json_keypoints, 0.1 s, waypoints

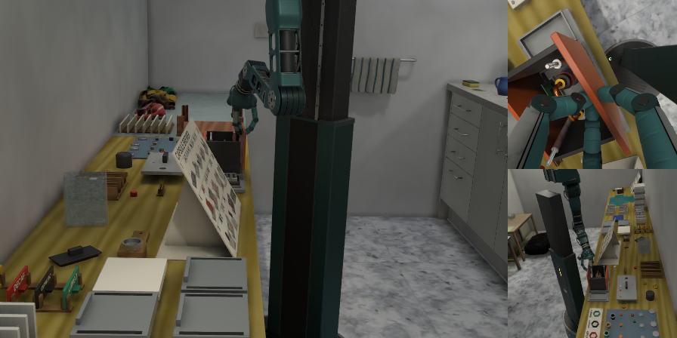R -56 -254 169, -16 -14 -98, 23 96 -17, 2, tips 0 -6 149, 13 8 152, -6 3 151. Base. Camera 1470 1143 620, -72 -63 -27, -66 75 3
{"arm": {"points": [-37.3, -237.8, 286.5, -58.9, -264.8, 171.0, -53.8, -243.6, 167.2], "thumb": [0.0, -6.4, 149.4], "index": [13.2, 7.6, 152.2], "middle": [-5.6, 3.2, 151.0]}, "base": [0.0, 0.0, 0.000]}

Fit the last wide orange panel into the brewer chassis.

{"arm": {"points": [-33.0, -241.8, 286.1, -58.8, -278.1, 172.5, -47.7, -235.8, 165.1], "thumb": [0.0, 12.9, 135.9], "index": [-19.4, -11.1, 126.6], "middle": [22.3, -12.7, 126.1]}, "base": [1.1, 0.0, 0.000]}
